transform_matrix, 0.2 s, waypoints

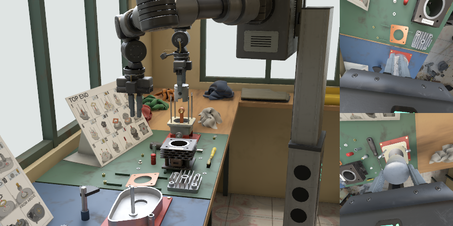R 426 -11 1058, -1 0 -100, 21 -98 0, 62. L 386 456 1068, 0 0 -100, -98 -21 0, 12. Base. Camera -261 1545 1435, 41 -87 -28, -90 -43 -1
right matrix: 0.977 0.212 -0.006 0.426 0.212 -0.977 0.001 -0.011 -0.006 -0.002 -1.000 1.058; gripper: 0.062
left matrix: 0.210 -0.978 0.001 0.386 -0.978 -0.210 0.002 0.456 -0.002 -0.001 -1.000 1.068; gripper: 0.012
base: 0.000 0.000 0.000

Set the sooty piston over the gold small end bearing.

right matrix: 0.978 0.211 -0.004 0.425 0.211 -0.978 0.002 -0.010 -0.004 -0.003 -1.000 1.026; gripper: 0.058
left matrix: 0.210 -0.978 0.001 0.386 -0.978 -0.210 0.002 0.455 -0.002 -0.002 -1.000 1.068
